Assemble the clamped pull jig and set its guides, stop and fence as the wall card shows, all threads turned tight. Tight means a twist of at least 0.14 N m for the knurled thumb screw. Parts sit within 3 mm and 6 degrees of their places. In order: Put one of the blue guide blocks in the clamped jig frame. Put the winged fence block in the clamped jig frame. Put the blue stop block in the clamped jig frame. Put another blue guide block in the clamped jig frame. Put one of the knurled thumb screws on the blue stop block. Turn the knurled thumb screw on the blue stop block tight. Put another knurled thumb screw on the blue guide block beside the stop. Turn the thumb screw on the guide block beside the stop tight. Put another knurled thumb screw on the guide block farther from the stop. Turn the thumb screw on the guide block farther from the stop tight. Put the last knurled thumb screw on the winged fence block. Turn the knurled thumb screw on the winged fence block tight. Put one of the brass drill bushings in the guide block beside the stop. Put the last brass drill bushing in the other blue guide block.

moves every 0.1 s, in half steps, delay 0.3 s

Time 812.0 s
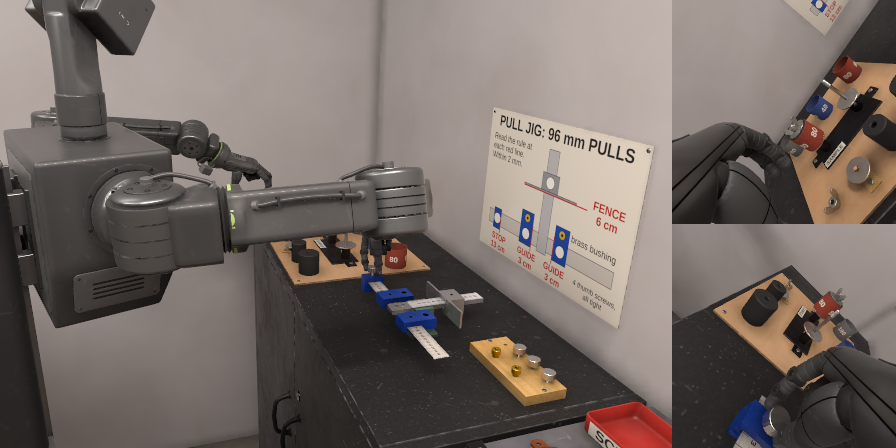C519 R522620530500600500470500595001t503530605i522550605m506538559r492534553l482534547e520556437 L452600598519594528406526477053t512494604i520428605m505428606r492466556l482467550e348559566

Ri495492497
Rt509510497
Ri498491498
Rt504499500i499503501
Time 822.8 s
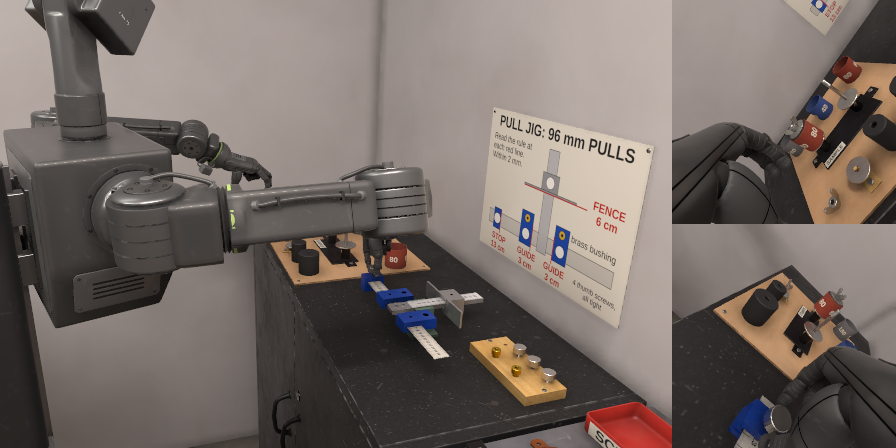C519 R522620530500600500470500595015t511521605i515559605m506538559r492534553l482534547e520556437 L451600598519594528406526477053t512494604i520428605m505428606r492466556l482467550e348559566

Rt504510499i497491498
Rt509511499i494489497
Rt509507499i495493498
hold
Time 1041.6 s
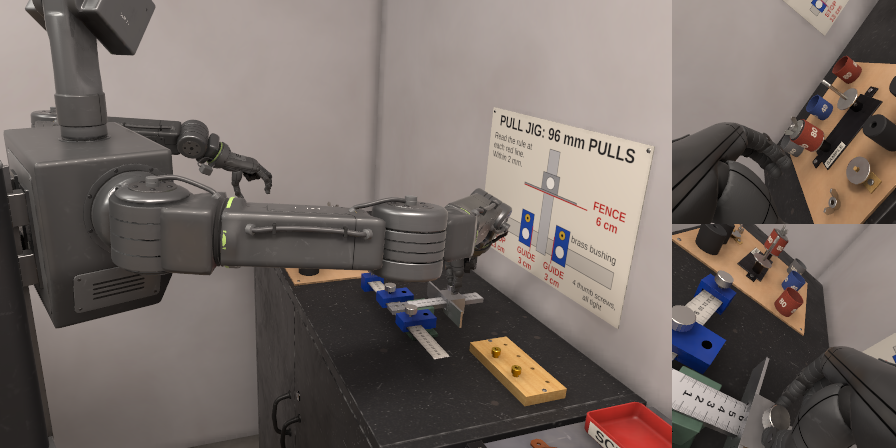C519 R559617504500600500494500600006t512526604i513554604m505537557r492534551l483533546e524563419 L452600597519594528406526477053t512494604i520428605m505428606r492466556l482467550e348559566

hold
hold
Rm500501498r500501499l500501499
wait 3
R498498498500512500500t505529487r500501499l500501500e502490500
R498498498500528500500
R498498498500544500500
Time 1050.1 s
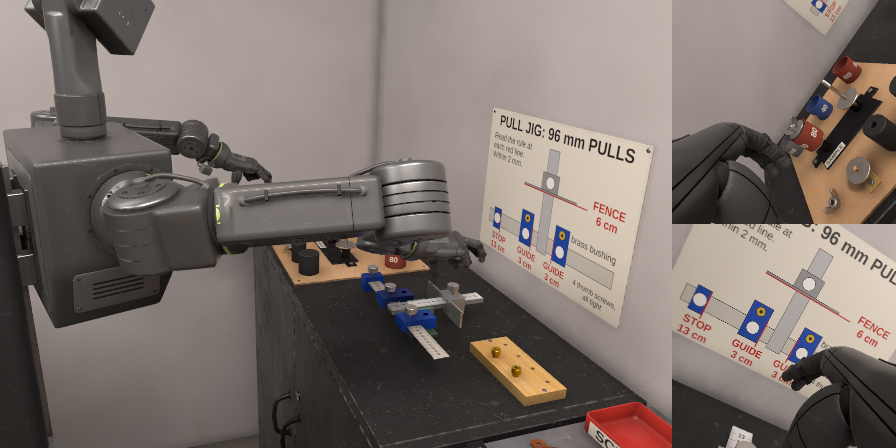C519 R559607502543584534587451511080t513492604i520587605m505588605r491534556l482533550e524552415 L451600597519594528406526477053t512494604i520428605m505428606r492466556l482467550e348559566

Re483602482
Re478600489
Re473600494
Ri500499500e465604499
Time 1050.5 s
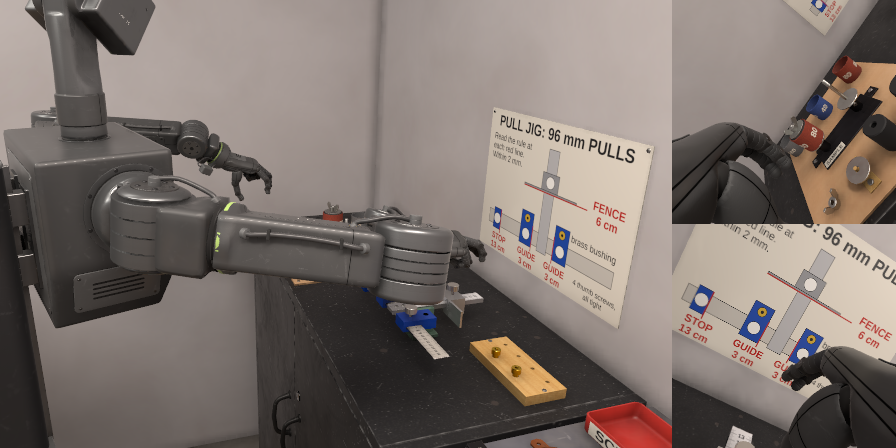C519 R560607502543584534587451511080t513492604i520588605m505588605r491534556l482533550e523568409 L452600598519594528406526477053t512494604i520428605m505428606r492466556l482467550e348559566

R504502485491490497500t500506501i500492501m500495500e472576486
R512506472479472495500t500511501i500487501m500489500
R518510459467454493500t500512500i500487500m500489500
R521514450460444492500t500510500i500490500m500489500
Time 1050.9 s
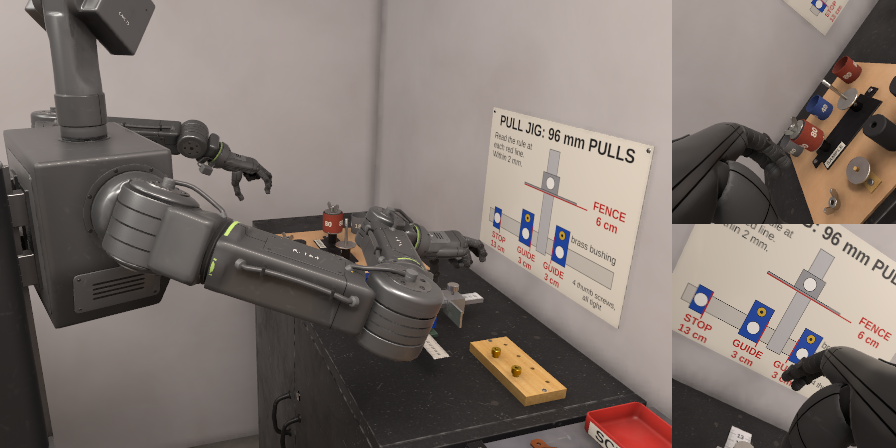C519 R560607502542584534587452511080t513492604i520587605m505588605r491534556l482533550e520584408 L452600598519594528406526477053t512494604i520428605m505428606r492466556l482467550e348559566

R522518448459440494500t500509500i500490500m500488500
R522520446459438498500t500511500i500488500m500488500
R522522446462438502500t500511500i500490500m500488500
R522524446464436503500t500509500m500494500
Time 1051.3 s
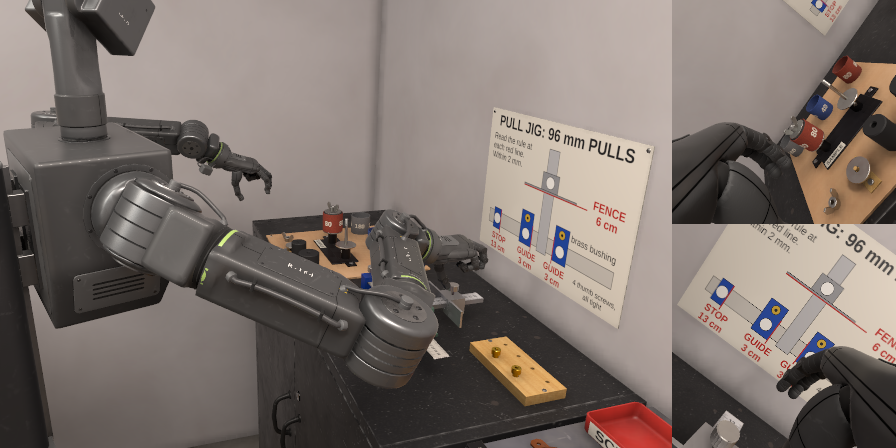C519 R562609497539588529581453535056t513505605i520572605m505575606r491534556l482533550e518586400 L452600598519594528406526477053t512494604i520428605m505428606r492466556l482467550e348559566

R522526446465436507500t500503500m500496500
R524526446467436509500t500502499i500498499m500497499
R526524447470436513500i500500499m500499500
R526526447472434514500
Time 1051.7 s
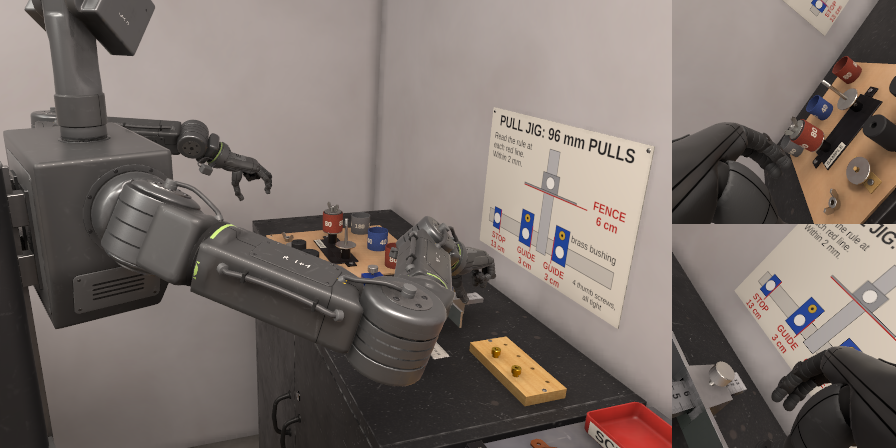C519 R565613489531593520562464570031t513517605i520560606m505561606r491534556l482533550e518577390 L452600597519594528406526477053t512494604i520428605m505428606r492466556l482467550e348559566

R525528452472432518500i500501500
R521530454475432520500
R516534461479434521500
R513538466483438521500
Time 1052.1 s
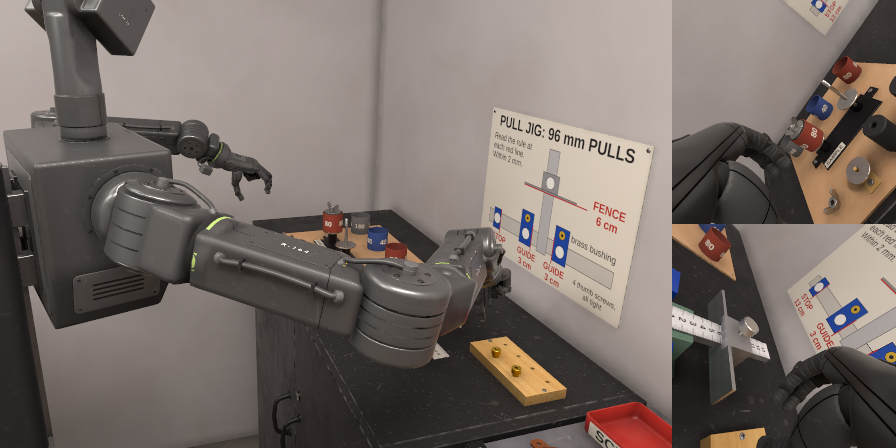C519 R569618480519598511535482592028t513519604i520559605m505560605r491534556l482533550e519571388 L452600597519594528406526477053t512494604i520428605m505428606r492466556l482467550e348559566

R508538474488450516500
R504532483494466511500
R499522492
R497512496498492502500
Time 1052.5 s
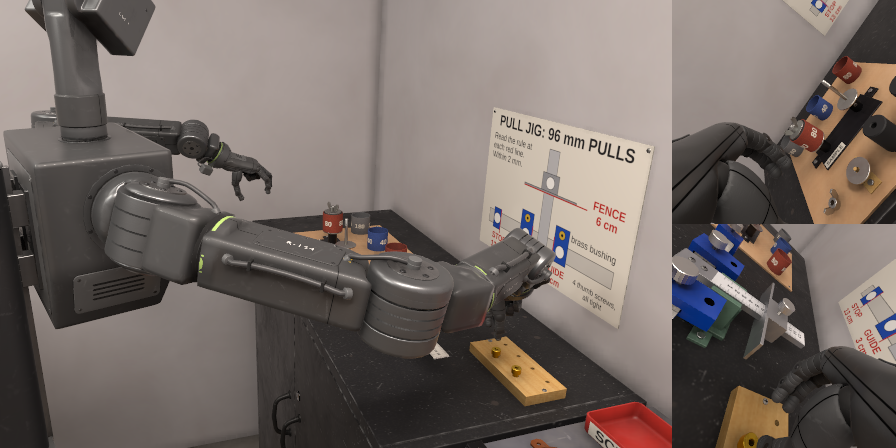C519 R572623473505600503502497600028t513519604i520560605m505560606r491534556l482533550e521572395 L452600597519594528406526477053t512494604i520428605m505428606r492466556l482467550e348559566

R498504498
hold
hold
hold
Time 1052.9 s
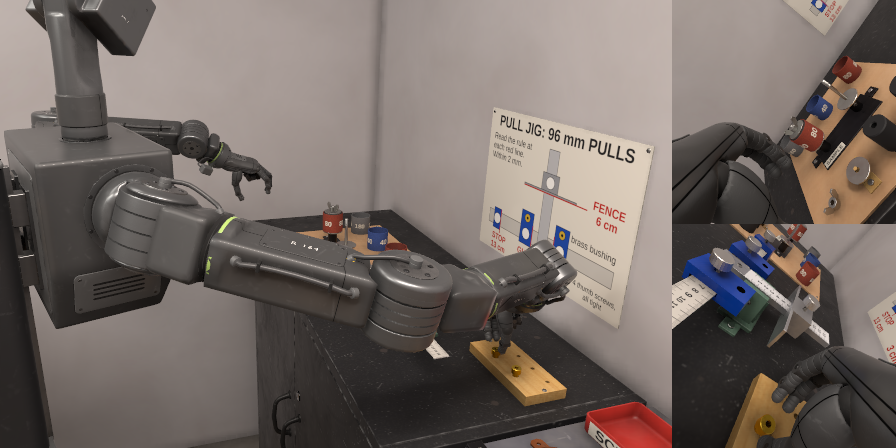C519 R573628471500600500487500599028t513519604i520560605m505560606r491534556l482533550e522575402 L452600597519594528406526477053t512494604i520428605m505428606r492466556l482467550e348559566

R500504498
R499508496
R499516496
R500518498
R498516498
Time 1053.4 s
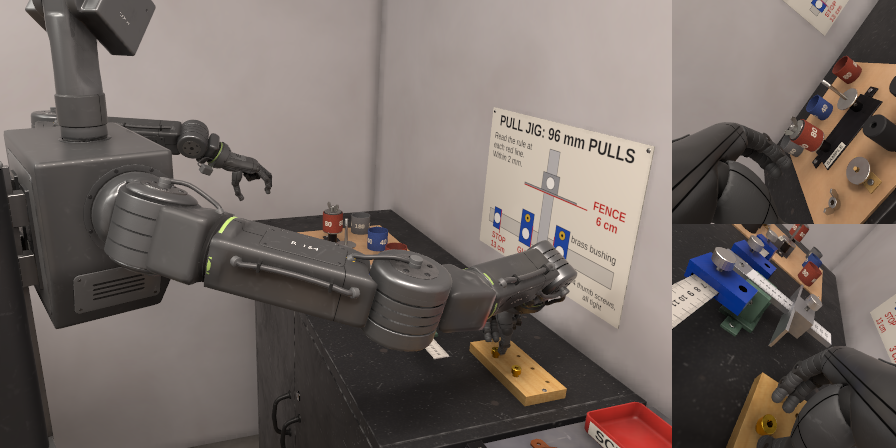C519 R573628471500600500486500599028t513519604i520560605m505560606r491534556l482533550e522575402 L452600597519594528406526477053t512494604i520428605m505428606r492466556l482467550e348559566

R498510498
hold
hold
R498500498t500501501i500499501m500497500
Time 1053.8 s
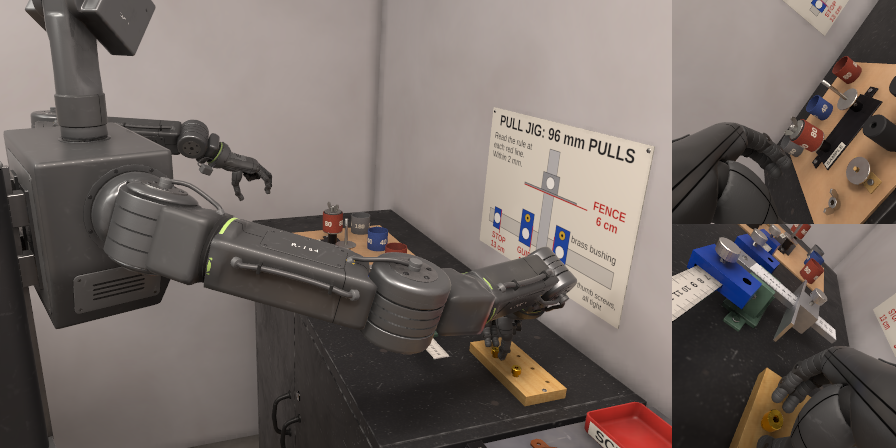C519 R573631471500600500486500599028t513519604i520560605m505560606r491534556l482533550e521576403 L452600597519594528406526477053t512494605i520428605m505428606r492466556l482467550e348559566

Rt500504501i500497501m500494500
Rt500504500i500496500
Rt500506500i500493500m500494500
Rt500505500i500494500m500494500
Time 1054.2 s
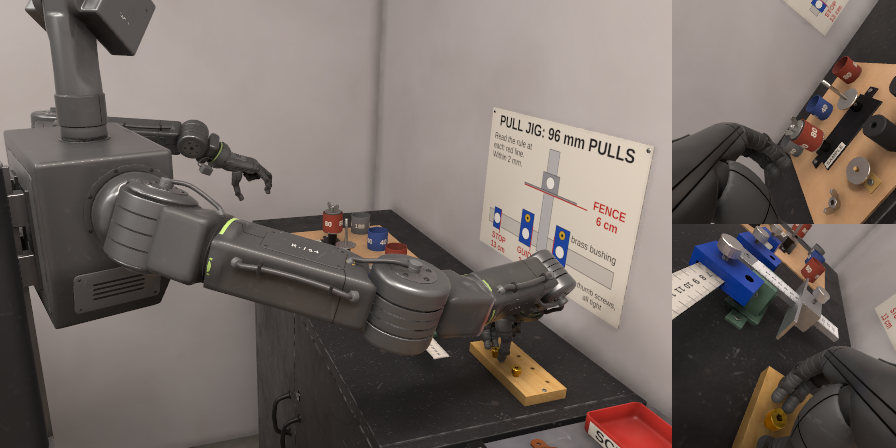C519 R573632470500600500486500599027t513519605i520559605m505558606r491534556l482533550e521576403 L452600597519594528406526477053t512494605i520428605m505428606r492466556l482467550e348559566

Rt500504500i500494500m500494500
Rt500505500i500493500m500494500
Ri500494500m500499500
Rt499500500i500495500m500500499
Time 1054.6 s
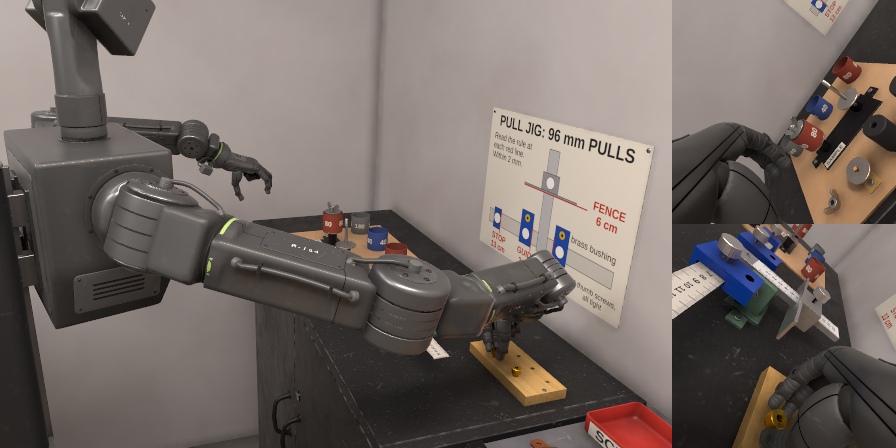C519 R573632471500600500486500599013t513525605i520552606m505551606r491534556l482533550e521576403 L452600597519594528406526477053t512494604i520428605m505428606r492466556l482467550e348559566

Rt500506498i499497499m500495498r500500499
Rt501511496i498495497m500492497r500500497l500500498
Rt501512496
Rl501500498
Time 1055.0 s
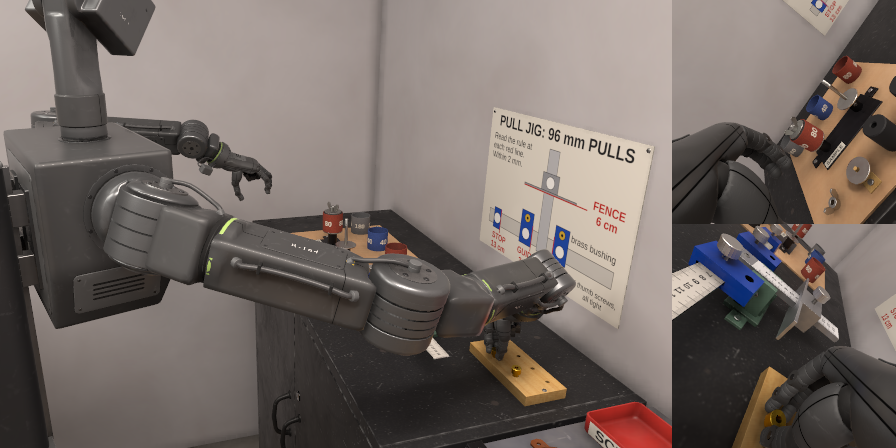C519 R573632471500600500486500599010t513526605i521548607m505550606r491534556l482533550e521576403 L452600597519594528406526477053t512494604i520428605m505428606r492466556l482467550e348559566

Rt501510497m499494497r500500498l501500498
Rr500500498
Rr500500498l500500498
hold
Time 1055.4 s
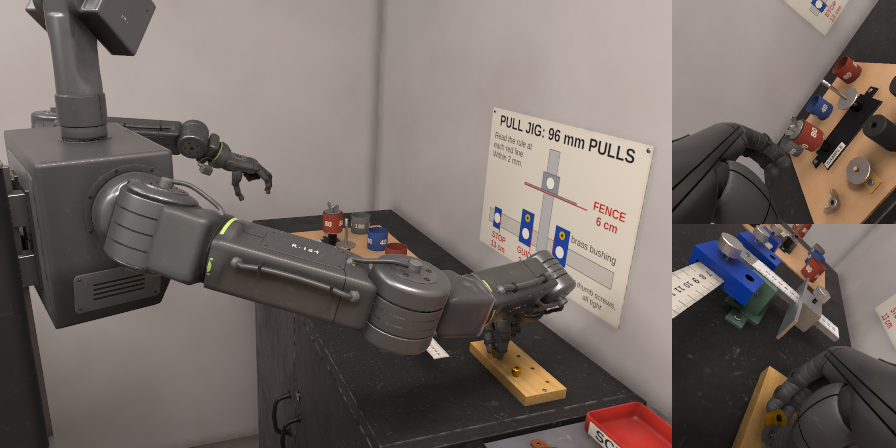C519 R573632471500600500486500599008t513528604i520548605m506548606r491533553l483533548e521577403 L452600597519594528406526477053t512494604i520428605m505428606r492466556l482467550e348559566

Rm500495498r500500498l500500498
hold
R500490498
R500478498r500501498l500501499e502484500
R496462499
R490446500
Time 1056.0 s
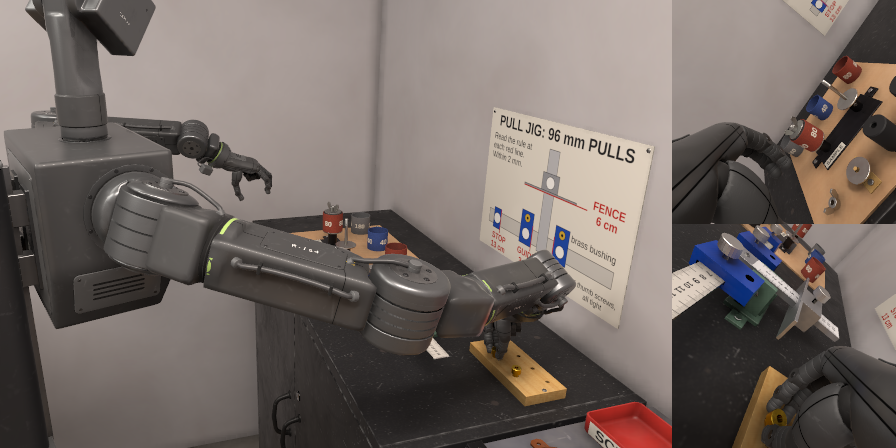C519 R573632471500600500486500599008t513528604i520548605m505548606r492533550l482533545e521576403 L452600597519594528406526477053t512494604i520428605m505428606r492466556l482467550e348559566

R475438510
R455436525r500501499l500501499
R434440546
R415448565
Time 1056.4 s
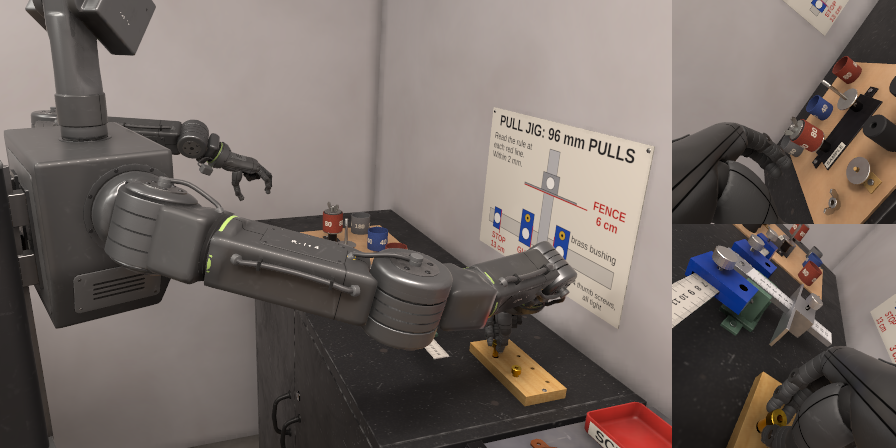C519 R573627471500600500486500599008t513528604i520548605m505548606r492534548l482534544e522574402 L452600597519594528406526477053t512494604i520428605m505428606r492466556l482467550e348559566

R405454581t501512496i499494498m500494497r500501499e503480504
R402462590t502513496i499493498m500493497e508480523
R403470596t502514496
R406476601
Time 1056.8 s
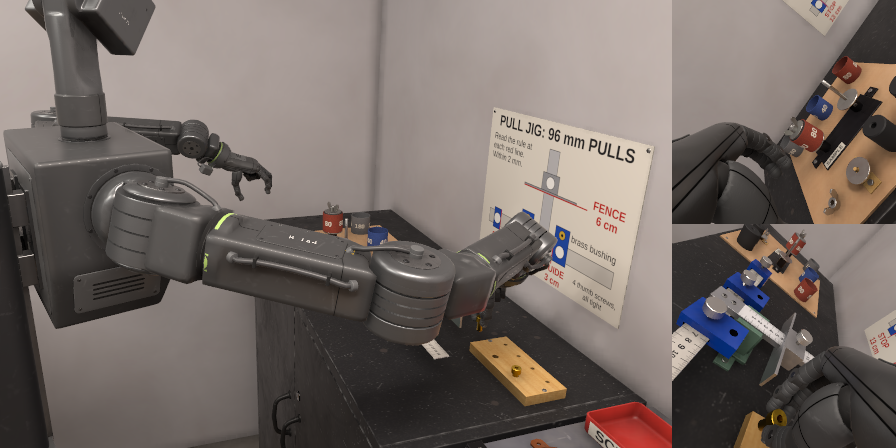C519 R564618477500600500486500599008t513528604i520548605m505548606r492535547l482535543e522570398 L452600597519594528406526477053t512494604i520428605m505428606r492466556l482467550e348559566

R412482602i498493497
R420492601t501509497i498494498m499494497
R434504585
R453514564i499495498
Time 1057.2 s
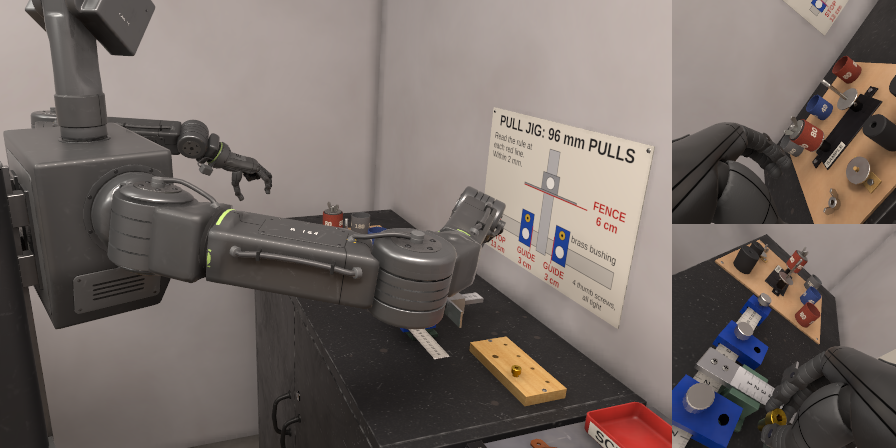C519 R549613492500600499486501599007t513528604i521548606m506548606r492536547l482535543e523567402 L452600597519594528406526477053t512494604i520428605m505428606r492466556l482467550e348559566

R473520538t501510497m500495498
R489520518
R495516505
hold
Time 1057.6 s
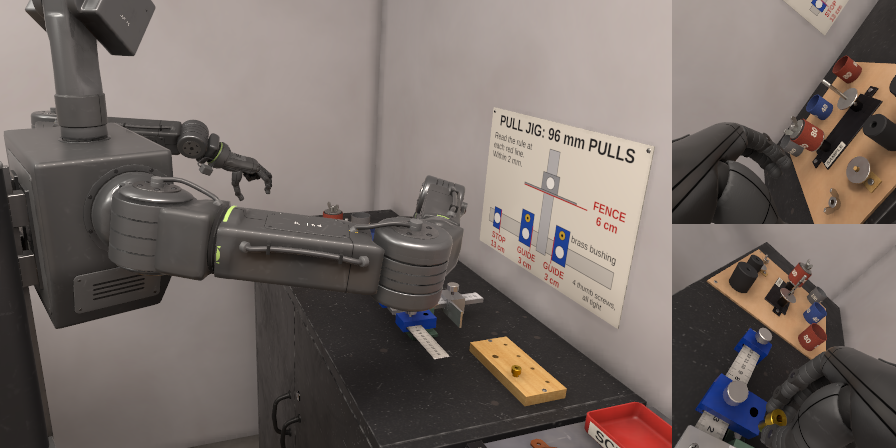C519 R538613507500600499486501599007t513527604i520548606m505548605r492536547l482535543e524568413 L452600598519594528406526477053t512494604i520428605m505428606r492466556l482467550e348559566

hold
hold
hold
R500500498
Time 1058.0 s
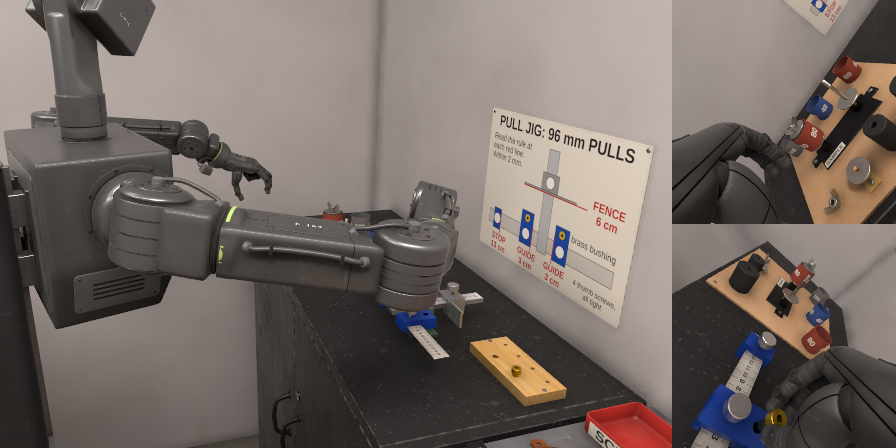C519 R537615509500600500486500599007t513527604i521548605m505548606r492536547l482535543e523569415 L452600598519594528406526477053t512494604i520428605m505428606r492466556l482467550e348559566

R500502498
R500506498e501494506
R500510498e501496506
R500512498e498502502
R500512498
R500512498
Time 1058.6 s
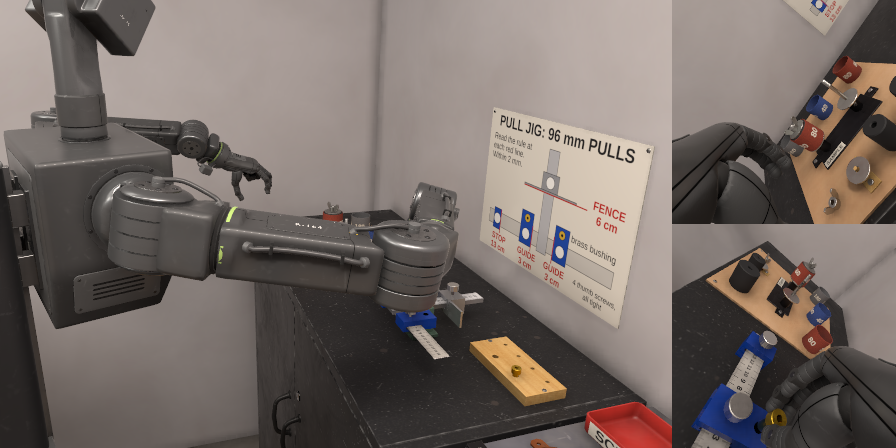C519 R537616510500600500486500599007t513527604i521548605m505548606r492536547l482535543e523569415 L452600598519594528406526477053t512494604i520428605m505428606r492466556l482467550e348559566

R500512498
R500512498
R497512496
R497512496
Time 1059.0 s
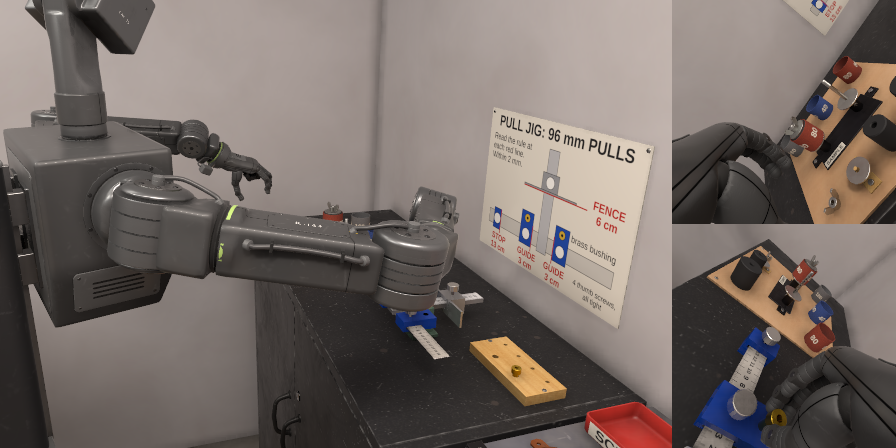C519 R537618510500600500486500599007t513527604i521548605m505548606r492536547l482535543e523570415 L452600598519594528406526477053t512494604i520428605m505428606r492466556l482467550e348558566

hold
hold
hold
hold
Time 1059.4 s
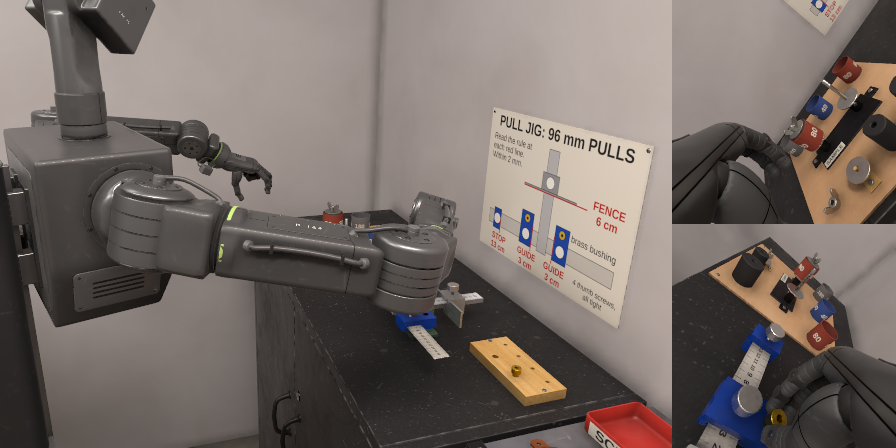C519 R537620510500600500486500599007t513527604i521548605m505548606r492536547l482535543e523571415 L452600598519594528406526477053t512494604i520428605m505428606r492466556l482467550e348558566

hold
Rt501505499i499497499m500498499
Rt500501500i500499500m500499500
Rt500499500i500501500m500501500
Rt500498500i500502500m500502500
Rt500498500i500503500m500503500
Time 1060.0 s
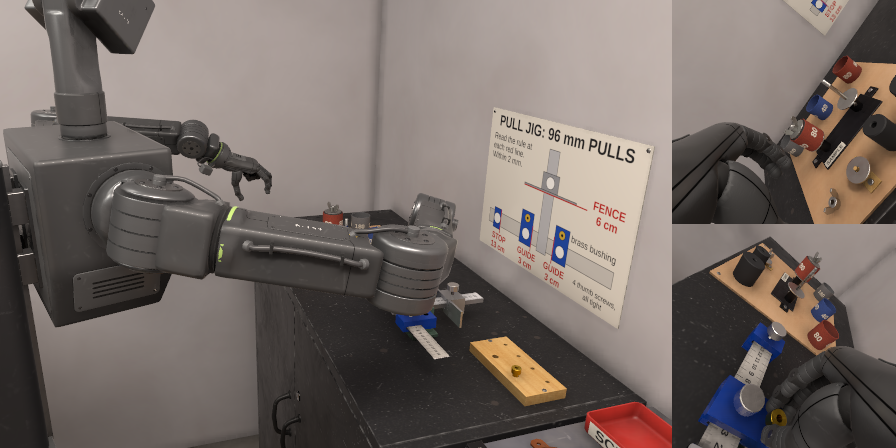C519 R537621510500600500486500599007t513527604i521548605m505548605r492536547l482535543e523571415 L452600598519594528406526477053t512494604i520428605m505428606r492466556l482467550e348558566

Rt500497500i500503500m500503500
Rt500492500i500509500m500510500r500500502l500499503
Rt500491500i500510500m500511500r500499503
Rt500494500i499509500m500510500r500498506l501499505
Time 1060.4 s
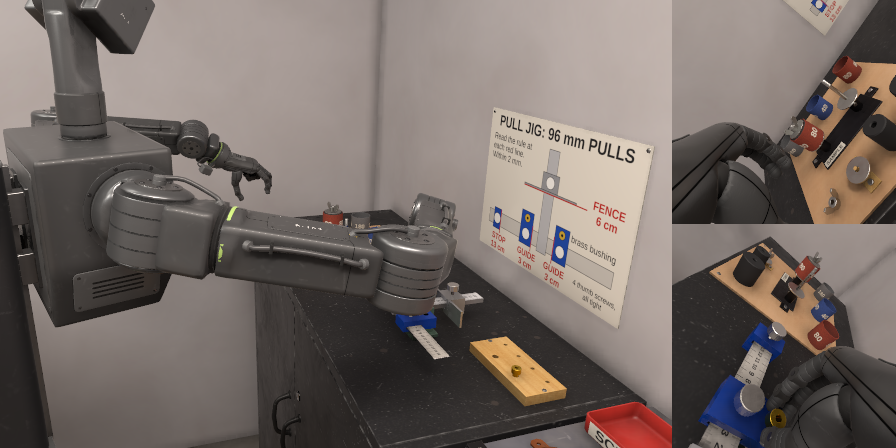C519 R537621510500600500486500599011t513526605i521550605m505550605r492536547l482535543e523571415 L452600598519594528406526477053t512494604i520428605m505428606r492466556l482467550e348558566

R500500498t500501500m500506500r500499505
R500492498t500501500i499501500m500505500r500500503l500500502
R500480498t500501500i500499500r500500502l500500501
R503468491501500496500m500499500r500500502l500500501
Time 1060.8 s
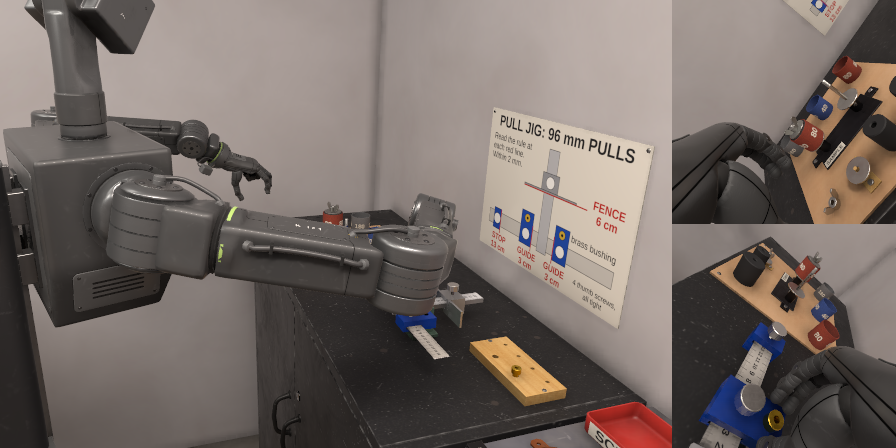C519 R537621510500600500486500599029t513518605i520560605m505560605r492534550l482534546e523571415 L452600598519594528406526477053t512494604i520428605m505428606r492466556l482467550e348558566

R509462482505500491500i500499500m500496500l500499502
R524466458513500482500l500500501
R544476429522500468500r500500501l500500501
R564490399526500460500e488498378
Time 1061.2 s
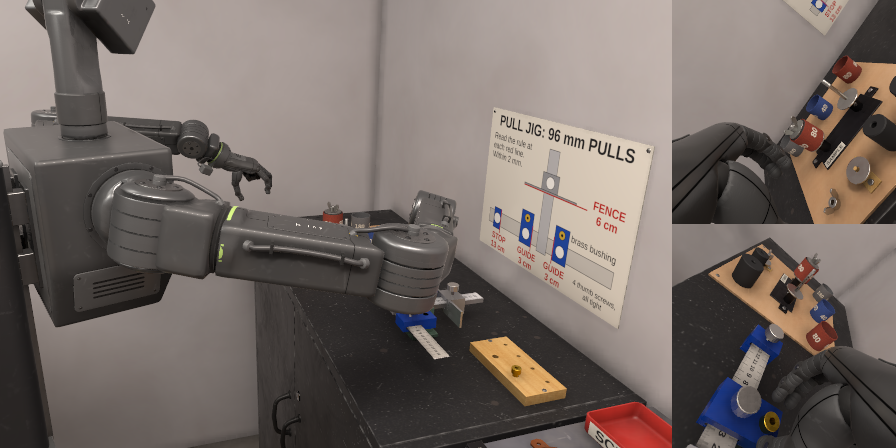C519 R537619510500600500486500599030t513519605i520560605m505564605r492534554l482534549e523570415 L452600598519594528406526477053t512494604i520428605m505428606r492466556l482467550e348558566

R575502381528500457500e478500370
R582510376521500466500
R588516375513500478500
R593520377503500493500
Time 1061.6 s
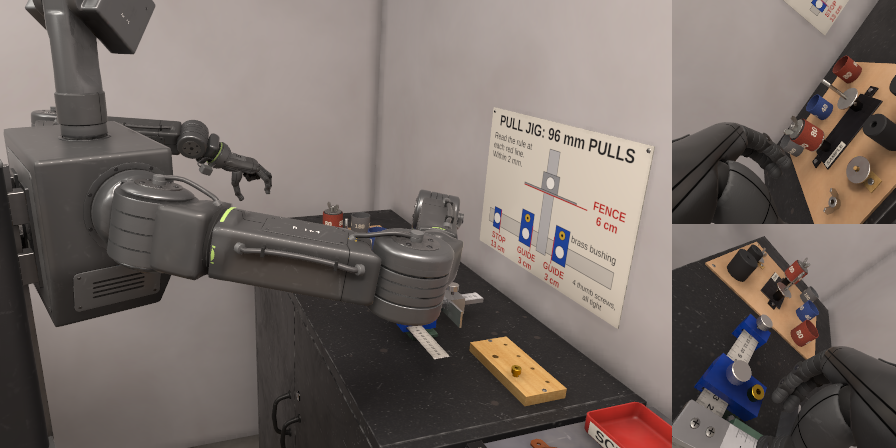C519 R543615501514599509486493599028t513519605i520560605m505560605r492534555l482533550e523569403 L452600598519594528406526477053t512494604i520428605m505428606r492466556l482467550e348558566

R595524378493500509500
R596528382484500525500
R596532384475500538500
R584534400474500542500
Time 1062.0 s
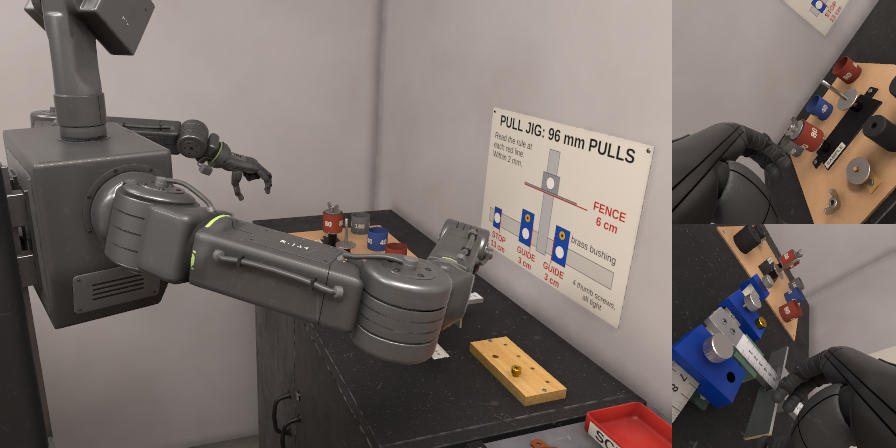C519 R557617482529594518484486598028t513519605i520560605m505560605r492534556l482533550e518569386 L452600597519594528406526477053t512494604i520428605m505428606r492466556l482467550e348559566

R565538421475500538500
R541536449482500527500
R522530472488500516500
R508520487
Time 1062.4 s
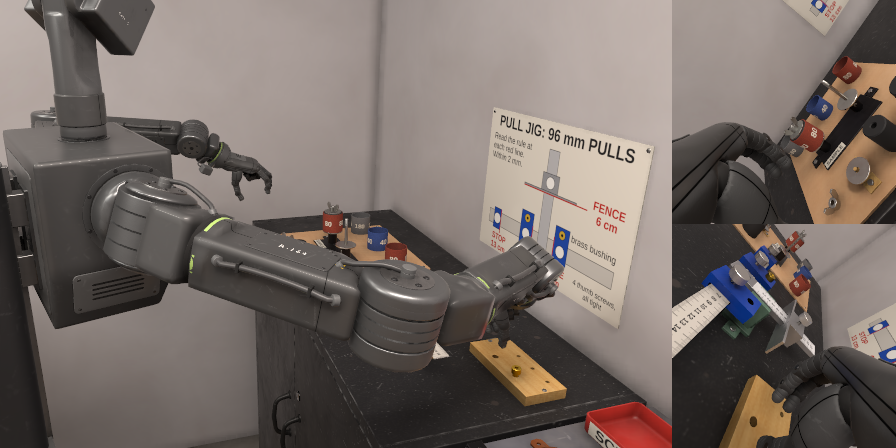C519 R572622463513599508486494599028t513519605i520560605m505560605r492534556l482533550e519571387 L452600597519594528406526477053t512494604i520428605m505428606r492466556l482467550e348559566

hold
hold
hold
hold
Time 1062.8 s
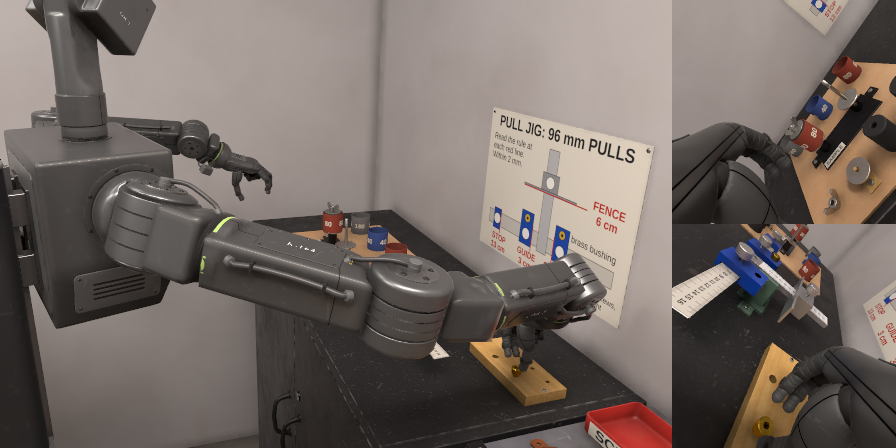C519 R578627456500600501486499599028t513519605i520560605m505560605r492534556l482533550e521573396 L452600597519594528406526477053t512494604i520428605m505428606r492466556l482467550e348559566

R498504500
R498510500e501500508
R498518500e501502510
R498520500
R498516500
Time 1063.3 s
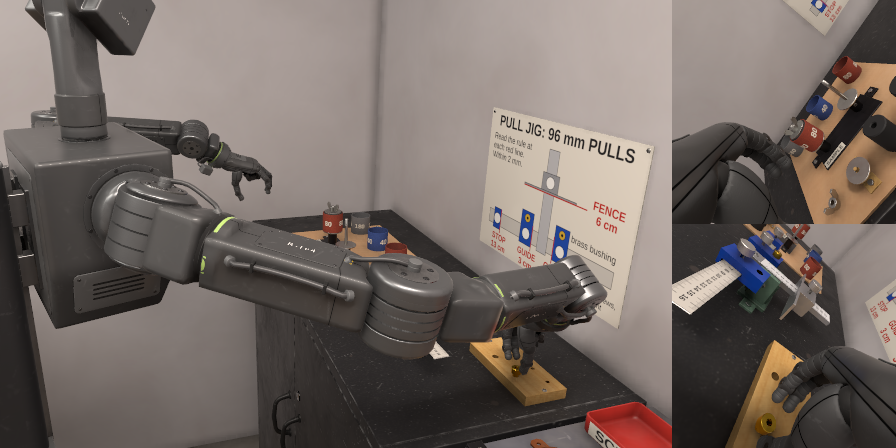C519 R578628456500600500486500599028t513519605i520560605m505560605r492534556l482533550e521573396 L452600597519594528406526477053t512494604i520428605m505428606r492466556l482467550e348559566

R498510498
hold
R498502498
hold
